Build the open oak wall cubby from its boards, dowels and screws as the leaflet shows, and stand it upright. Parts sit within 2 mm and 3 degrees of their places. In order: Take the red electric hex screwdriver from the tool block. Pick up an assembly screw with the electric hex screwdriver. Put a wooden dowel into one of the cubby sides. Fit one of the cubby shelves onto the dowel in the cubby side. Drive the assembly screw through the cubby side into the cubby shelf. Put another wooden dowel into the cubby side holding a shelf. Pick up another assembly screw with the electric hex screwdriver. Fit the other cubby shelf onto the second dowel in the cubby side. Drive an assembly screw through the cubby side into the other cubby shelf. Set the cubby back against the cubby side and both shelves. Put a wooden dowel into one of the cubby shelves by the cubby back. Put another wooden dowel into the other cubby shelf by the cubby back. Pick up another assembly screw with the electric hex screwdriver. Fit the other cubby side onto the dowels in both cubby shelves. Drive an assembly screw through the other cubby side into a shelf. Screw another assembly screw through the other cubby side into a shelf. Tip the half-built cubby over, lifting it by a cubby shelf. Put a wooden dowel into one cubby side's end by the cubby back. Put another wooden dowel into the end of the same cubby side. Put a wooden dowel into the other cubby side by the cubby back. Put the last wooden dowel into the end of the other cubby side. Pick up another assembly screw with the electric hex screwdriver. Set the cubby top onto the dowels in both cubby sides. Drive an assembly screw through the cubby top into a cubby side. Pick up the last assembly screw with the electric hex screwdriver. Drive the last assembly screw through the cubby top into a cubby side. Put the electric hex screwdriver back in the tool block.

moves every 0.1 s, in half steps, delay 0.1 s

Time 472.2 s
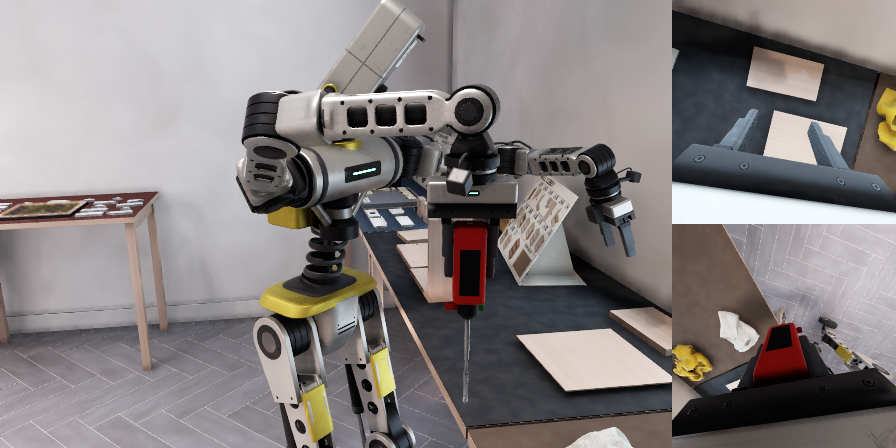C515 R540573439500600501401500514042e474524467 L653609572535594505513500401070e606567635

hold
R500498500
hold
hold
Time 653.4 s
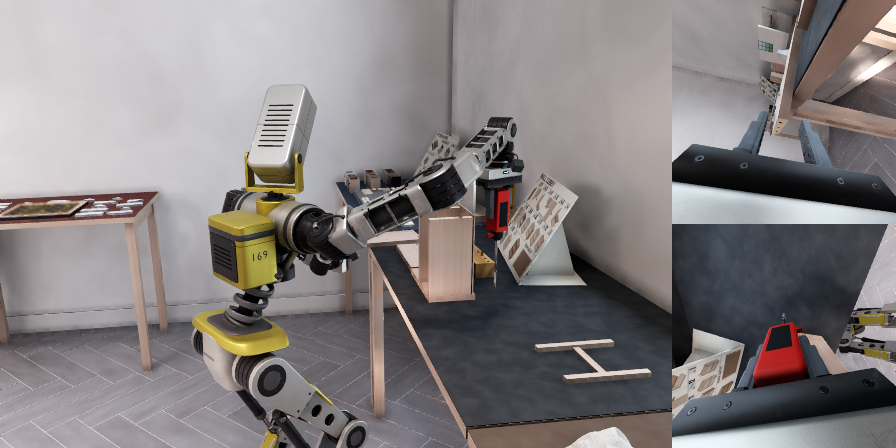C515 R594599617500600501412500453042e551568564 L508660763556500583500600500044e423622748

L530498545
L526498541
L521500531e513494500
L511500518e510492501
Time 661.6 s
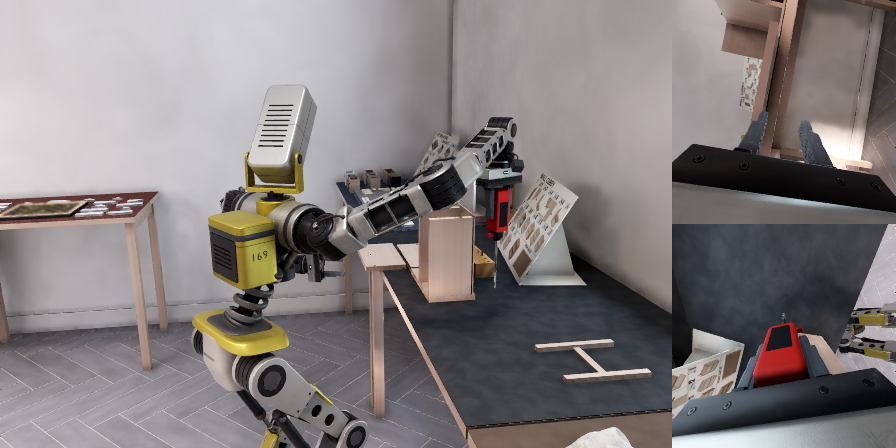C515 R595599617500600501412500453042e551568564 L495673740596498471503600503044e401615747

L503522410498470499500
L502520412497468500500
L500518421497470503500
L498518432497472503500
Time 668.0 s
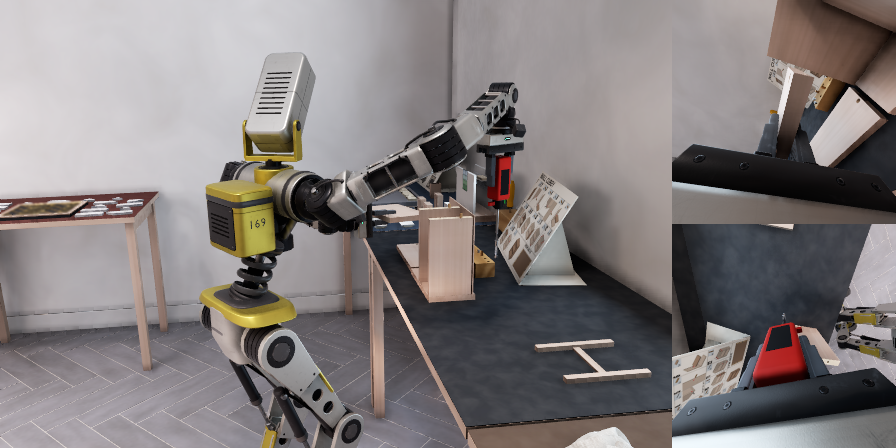C515 R595579617500600501412500453042e551547565 L537615701594501533501600493016e442610741

L514458483501496496500e537492484
L507478492e518494492
L503492497501500498500
hold
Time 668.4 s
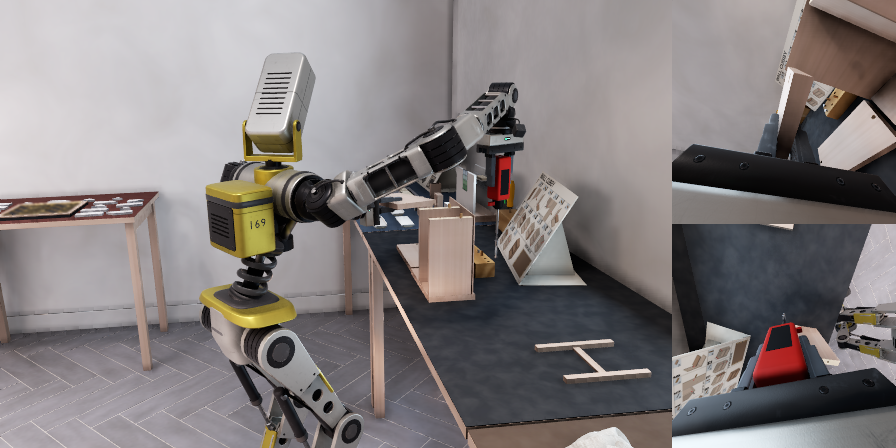C515 R595579617500600501412500453042e551547565 L541606697593500537503600492016e451608738

hold
hold
R500488500e500490500 L497490500e501492498
R500474500e500476500 L497474500e501476498
R497458500e499462502 L500458500e503462500
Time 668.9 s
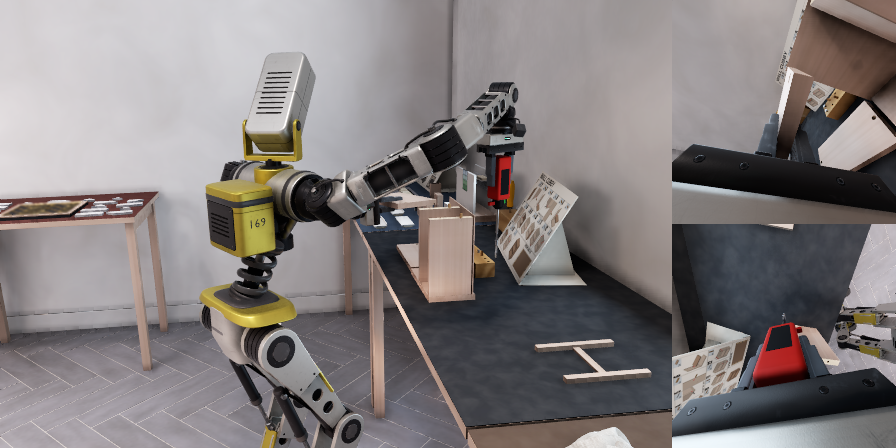C515 R595578617500600501412500453042e551547565 L541605697593500537503600492016e451607738

R497448500e499456504 L500448500e503456500
R498450499e500456503 L498450499e503458500
R500454500e499458502 L498456499e503458500
R500460500e500462500 L500462500e501462498
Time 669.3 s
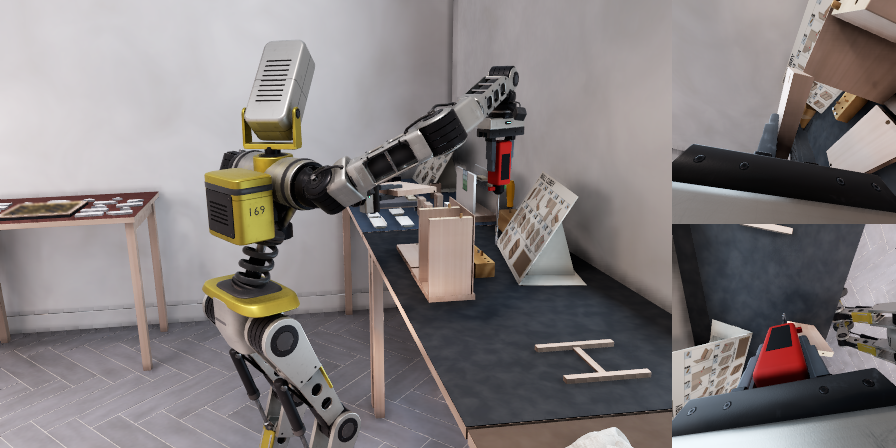C515 R595568617500600501412500453042e551538565 L541595697593500537503600492016e452599738

R499460502e500460500 L500462500e501462498
R497460500e500460500 L499460502e500460500
R498462499e500462500 L497462500e500462500
R498472499e501468496 L498474499e498468499
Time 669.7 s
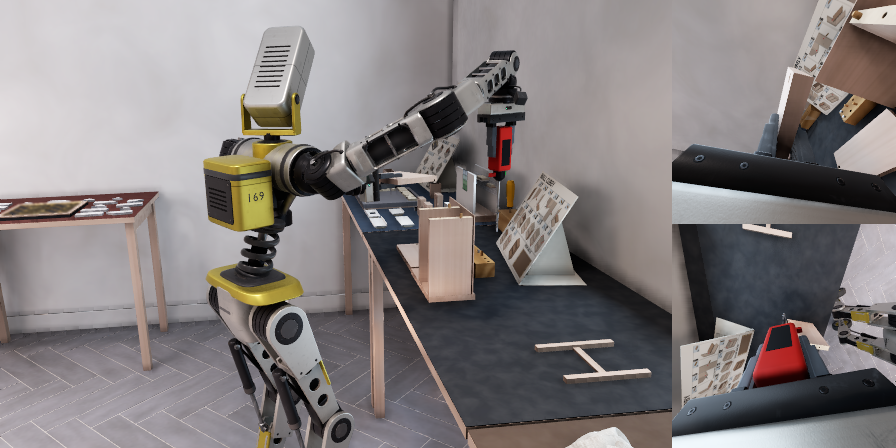C515 R595559617500600501412500453042e551529565 L541587697593500537503600492016e452590738

R500488500e501484496 L500490500
Re501496498
hold
hold
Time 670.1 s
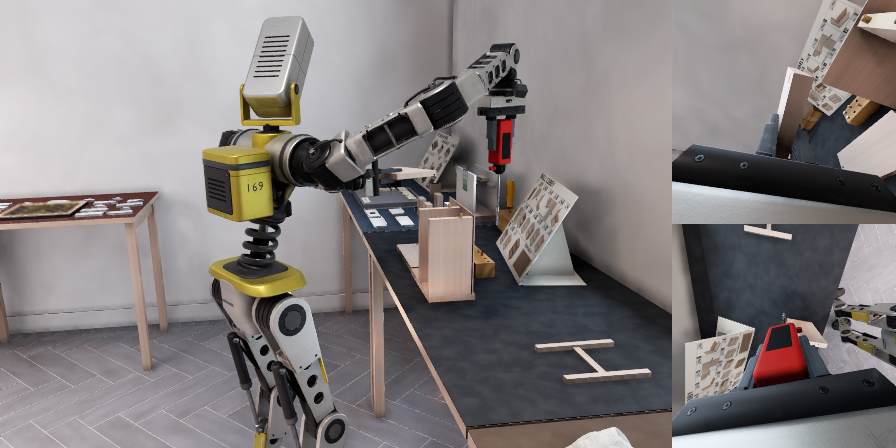C515 R595556617500600501412500453042e551525564 L541584697593500537503600492016e451586738

hold
B500500493
B500500479
R498498496 L500496497 B500500461
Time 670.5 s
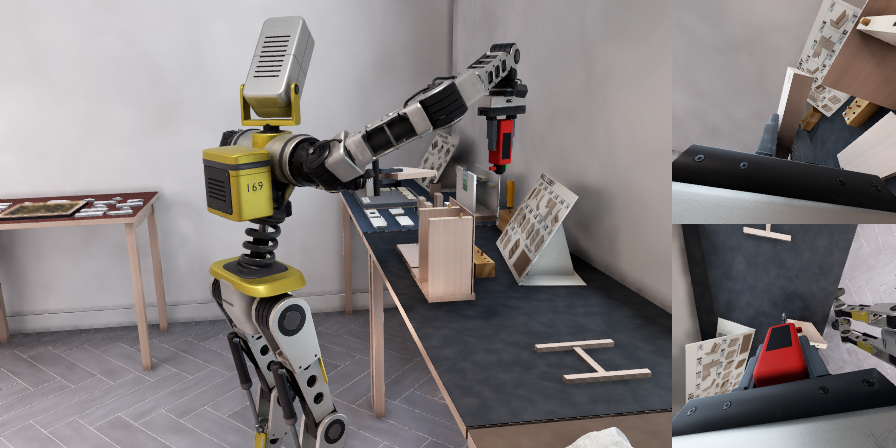C515 R594556615500600500411500454042e550525564 L542584696593500536503600492016e452586738

L501496496 B500500447
B500500440
R500496497 B500500440
B500500446
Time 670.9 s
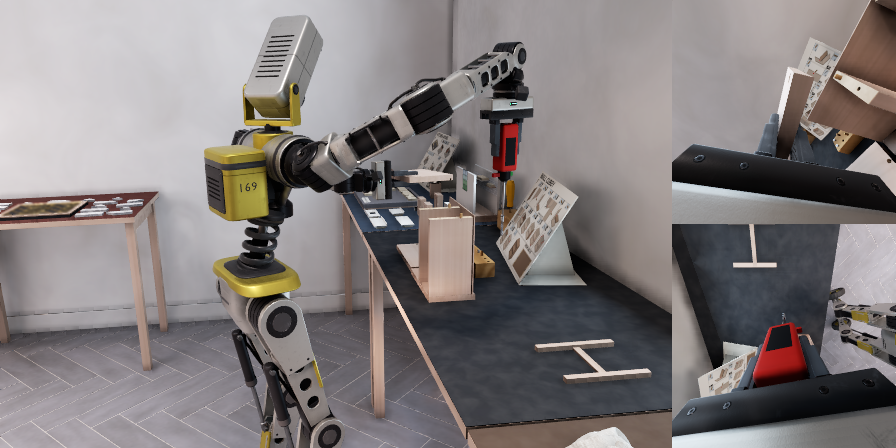C515 R591556590500600501405500469042e540525548 L553584678598500520501600491016e469586735

B500500458
R497496503 B500500475
R499496504
R500496506 L497498503
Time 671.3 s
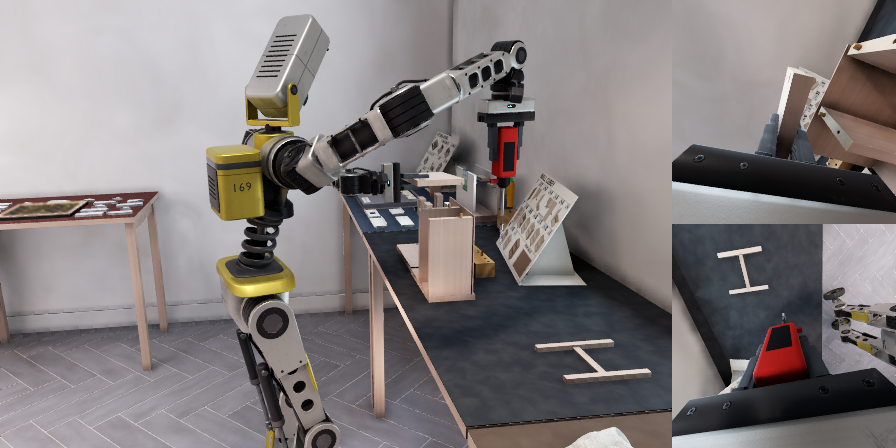C515 R586556574500600501402500480042e529525536 L558584666600500509501600491016e483586731

hold
hold
hold
L503504490
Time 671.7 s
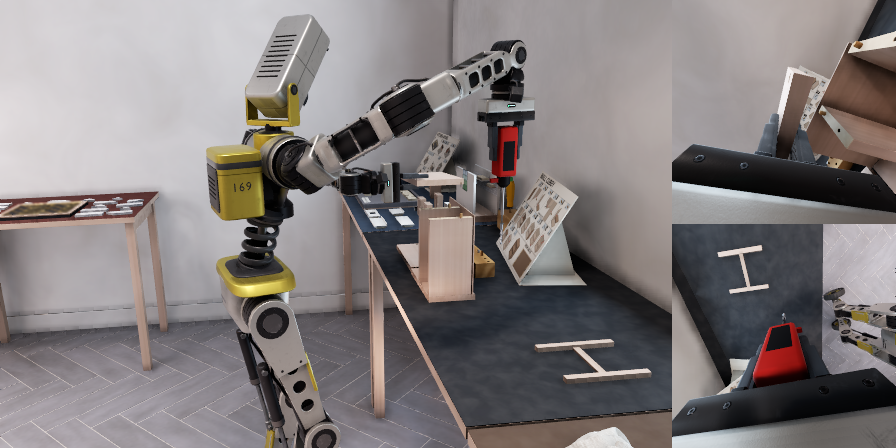C515 R586556575500600501402500479042e529525537 L557584667600500509501600491016e483586731

L507510480
L513520464
L519526453
L520528449
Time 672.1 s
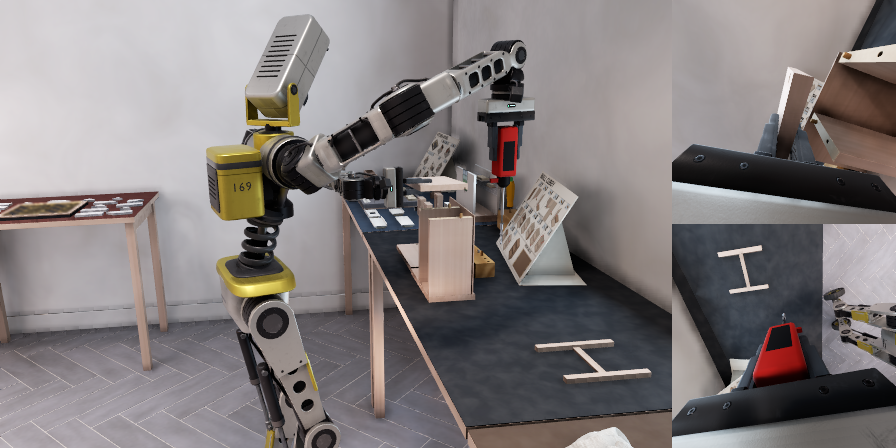C515 R586556575500600501402500479042e529525537 L560587661600500509501600491016e486588727

L518526452503500497500e525516453
L514520462e519510463
L509514474e512506476
L503506487
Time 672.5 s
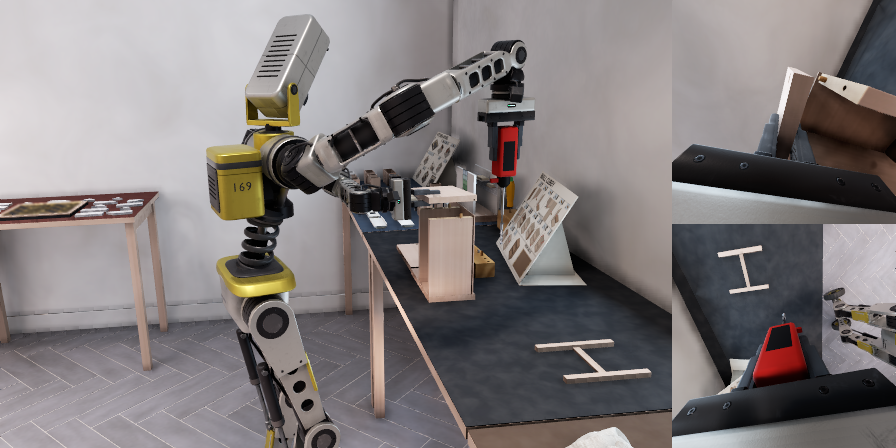C515 R586556575500600501402500479042e529525537 L564593651600499510502600492016e491592717

hold
hold
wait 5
L500506500
L500512500500500500500
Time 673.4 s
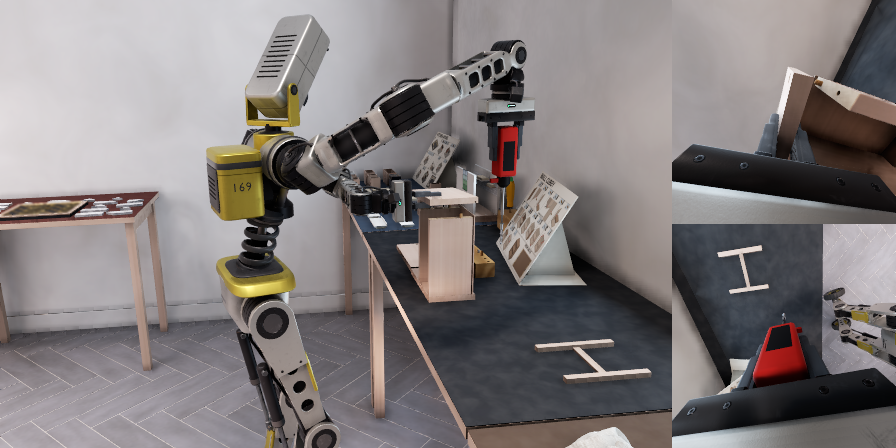C515 R586556575500600501402500479042e529525537 L564593650600499509501600492016e492593715

L499514502
L499512502
hold
hold
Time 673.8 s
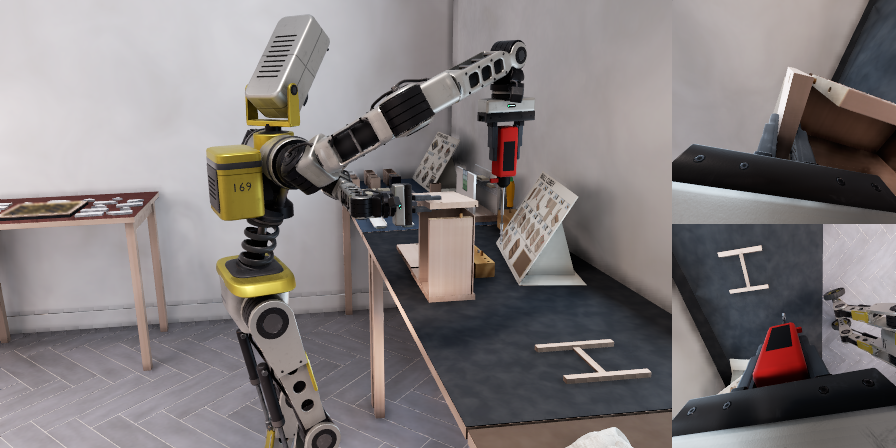C515 R586556575500600501402500479042e529525537 L564596650600500509501600491016e491594715

L500500500
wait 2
L496500499
L493500499
L493498499
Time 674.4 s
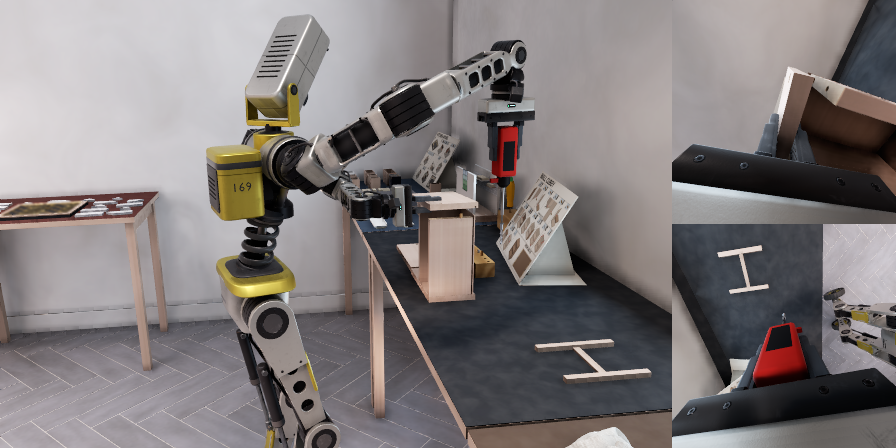C515 R586556575500600501402500479042e529525537 L564597650600499509501600492016e491594715

L494498500
L493498499
L493498499
L500498500
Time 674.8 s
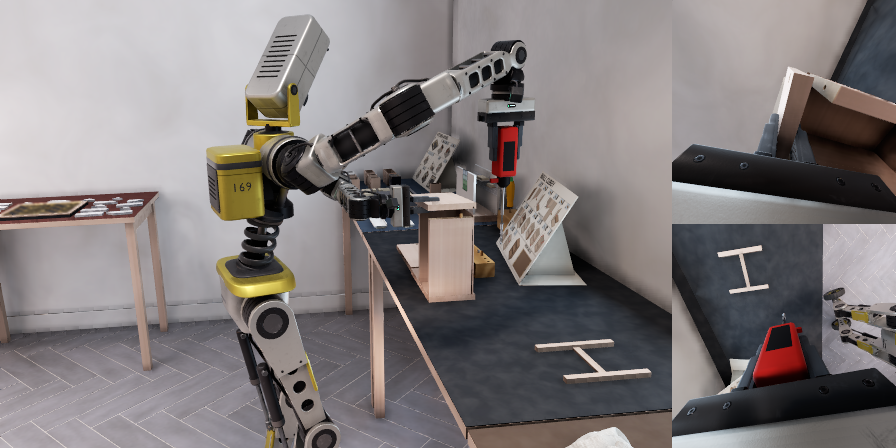C515 R586556575500600501402500479042e529525537 L563597650600500509501600491016e490595715

L507498501
L507496501
hold
hold
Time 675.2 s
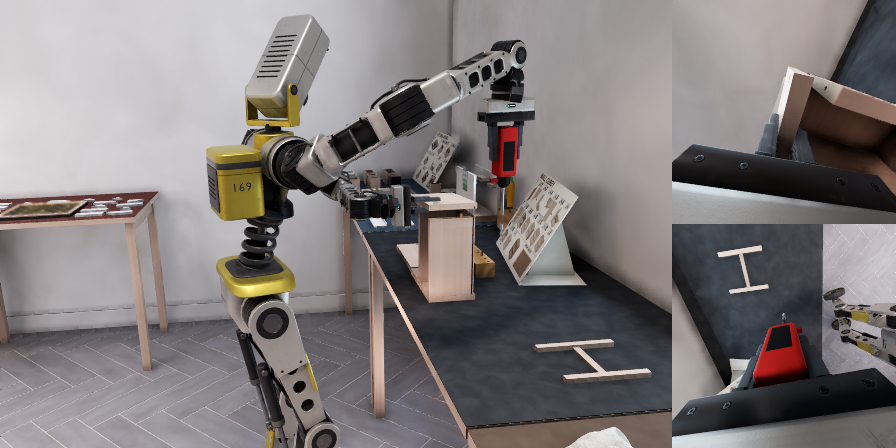C515 R586556575500600501402500479042e529525537 L563597650600500509501600491016e490595715

hold
L499500502
L499502502504500498500
L500506500506500500500
L500508500506500500500
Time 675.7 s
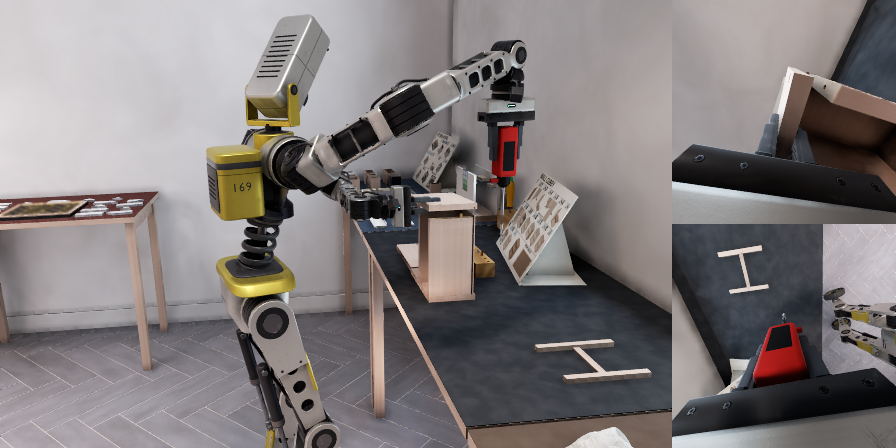C515 R586556575500600501402500479042e529525537 L563598650600500509501600492016e490595715

L498510499506500500500
L498510499507500501500
L498512499
L500514500500500503500
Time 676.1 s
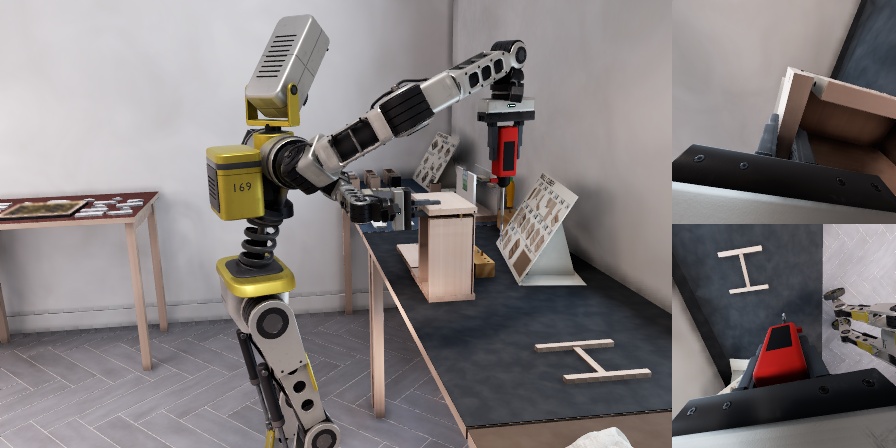C515 R586556575500600501402500479042e529525537 L563599650600499509501600498016e490595715

L500512500
hold
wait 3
L500518500498500506500
L498524499496500507500e498502499
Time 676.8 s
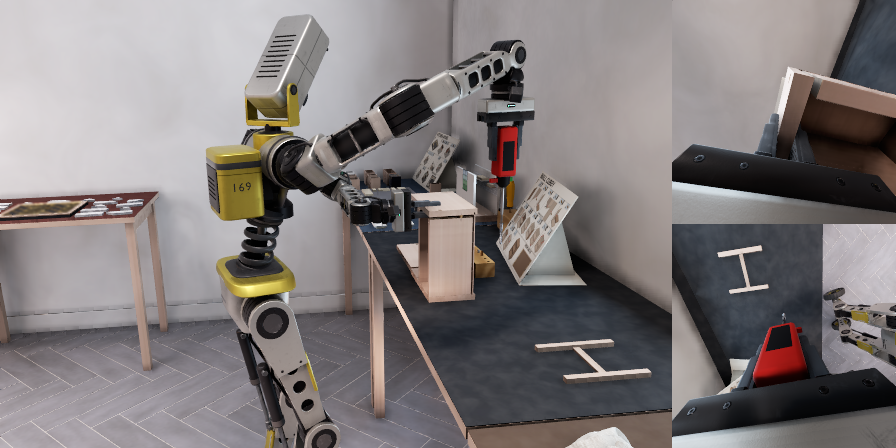C515 R586556575500600501402500479042e529525537 L563600650600499509501600499016e490595715

L497530500495500509500e498504499
L497538500495500512500
L497544500494500513500
L497550500493500515500
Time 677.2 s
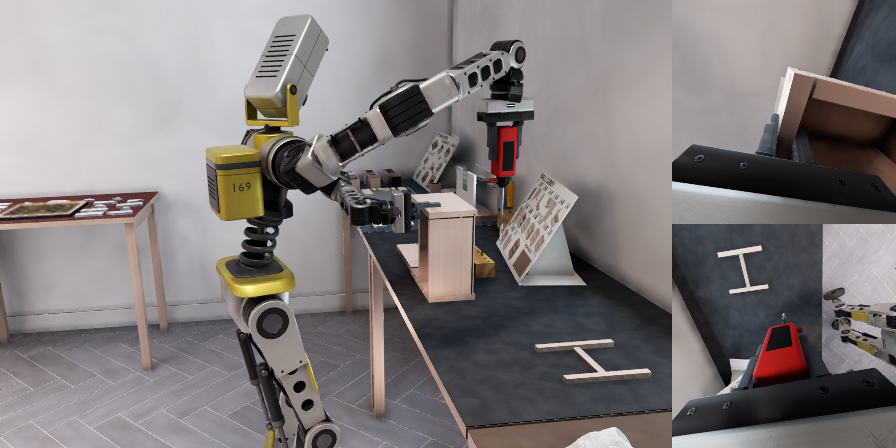C515 R586556575500600501402500480042e529525537 L563601650600499509501600499016e491595714

L498554499493500518500
L497560500
L497560500
hold
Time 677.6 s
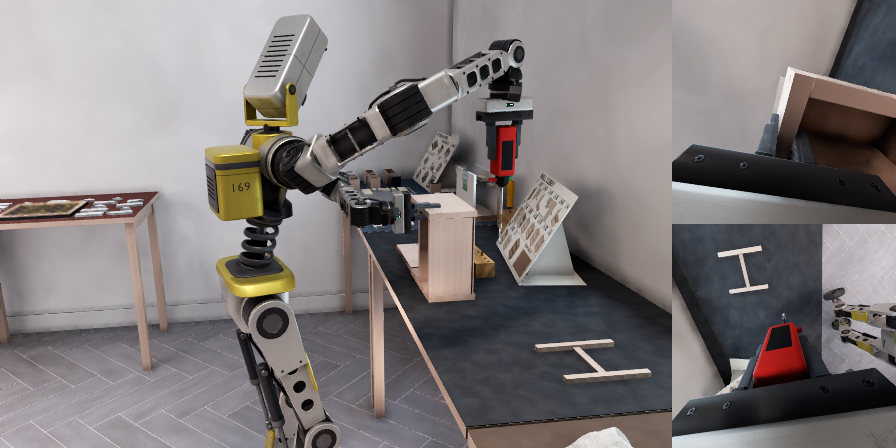C515 R585556575501600501402501479042e529525537 L563601650600499509501600499016e490595714

hold
L497550500494500516500
L497540500495500512500
L498530499496500507500
L498520499496500505500
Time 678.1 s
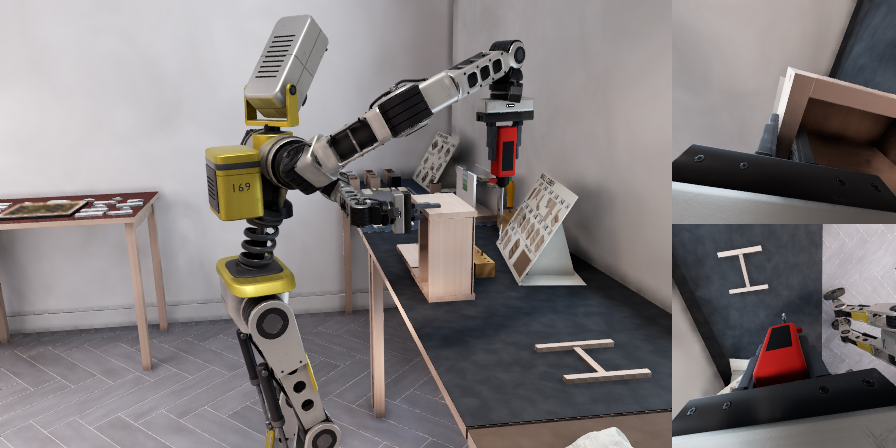C515 R586556575500600501402500480042e529525537 L564601650600499509501600499016e490595714

L498518499
hold
hold
R496496517
R490494536
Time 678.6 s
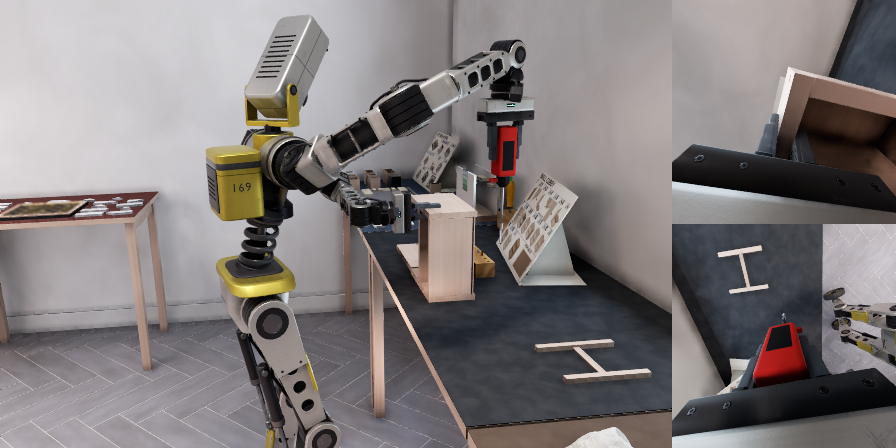C515 R586556575500600501402500479042e529525537 L564601650600499509501600499016e490595714

R483488559
R476484577
R473480590
R472476594500502500500
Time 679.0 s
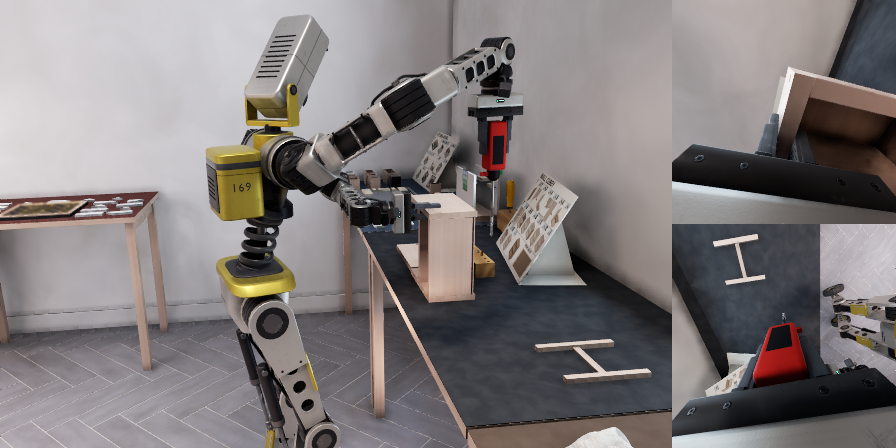C515 R582554587500600500402500479042e531522542 L564601650600499509501600499016e490595714

R469474595e507466553
R470474593e503466558
R470474593e503470564
R472474594502502501500e504474566
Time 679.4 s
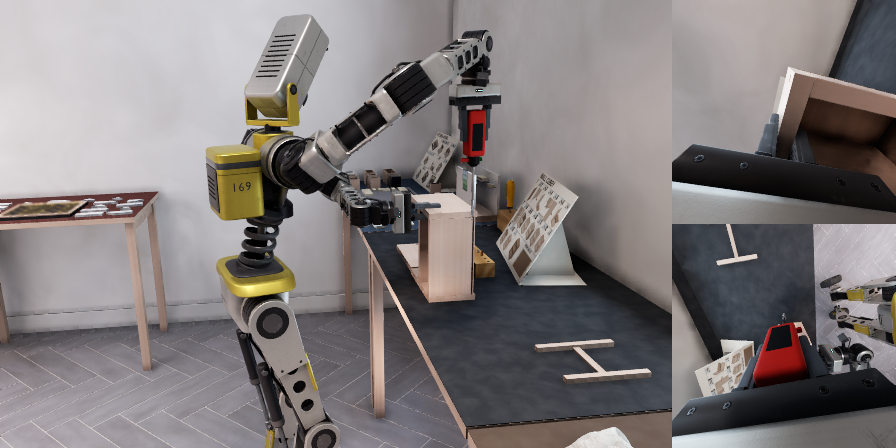C515 R575548608500600500402500480042e533515554 L564601650600499509501600499016e490595714

R472476594e501474572
R470476593500502500500
R470478593500504500500
R470482596500504500500
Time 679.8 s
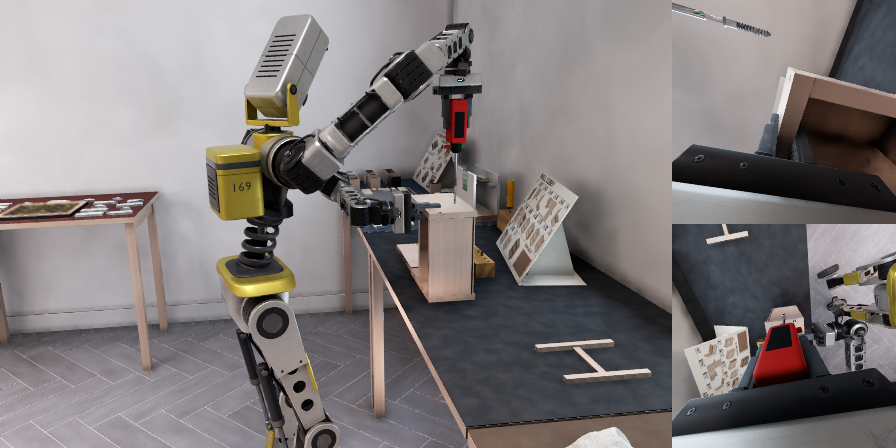C515 R568543629500600500402500482042e533509570 L564601650600499509501600499016e490595714

R470486596500504500500
R472492594500504500500
R475506590500504500500
R481518581500506500500
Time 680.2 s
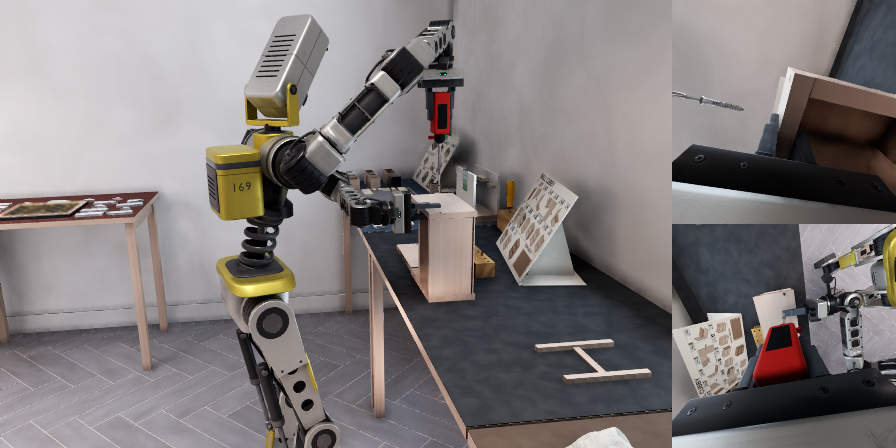C515 R561540650500600500401500485042e531507589 L564601650600499509501600499016e490595714

R487524558
R494526532500504500500
R500516513
hold
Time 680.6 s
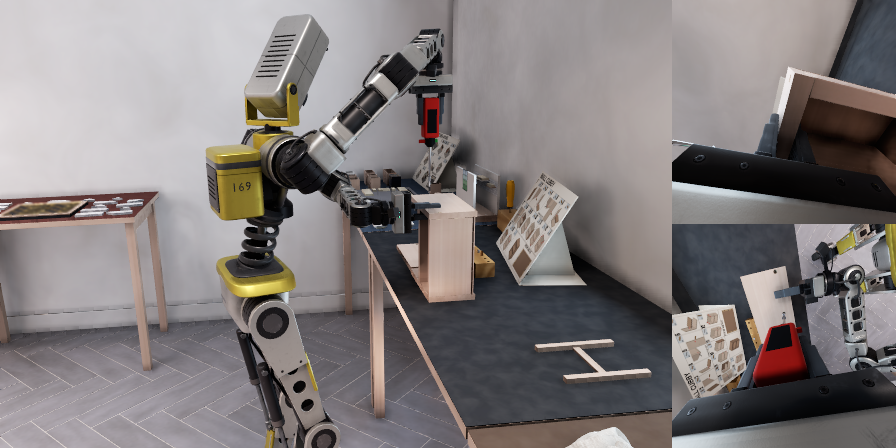C515 R558545664500600500401500489042e530510601 L564601650600499509501600499016e490595714

hold
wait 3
R504498498
hold
hold
